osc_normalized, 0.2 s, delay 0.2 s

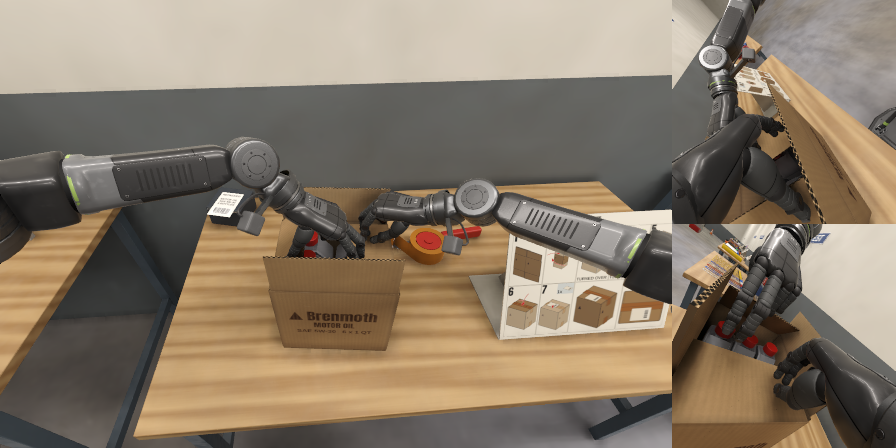R 531 -76 1011, 16 38 -91, 34 84 41, 4, tips 15 39 124, 24 58 126, 6 57 125, -10 40 66, -22 39 60. L 441 19 1044, 0 1 -100, 3 100 1, 96, tips 15 18 121, 24 -106 124, 6 -107 126, -10 -40 66, -21 -39 59. Base. Head 0 43. Camera 74 -1 1483, 72 0 -69, 0 -100 0

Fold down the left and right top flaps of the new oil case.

[0.005, -0.002, 0.185, 0.000, 0.000, 0.000, 0.91, -0.003, -0.008, 0.001, 0.000, 0.000, 0.000, 0.000, 0.000, 0.000, 0.000, 0.000, 0.000, 0.000, 0.000, 0.000, 0.003, -0.015, -0.056, 0.000, 0.000, 0.000, -0.87, 0.002, -0.013, 0.003, 0.000, 0.000, 0.000, 0.000, 0.000, 0.000, 0.000, 0.000, 0.000, 0.000, 0.000, 0.000, 0.000, 0.000, 0.000, 0.000, 0.000]
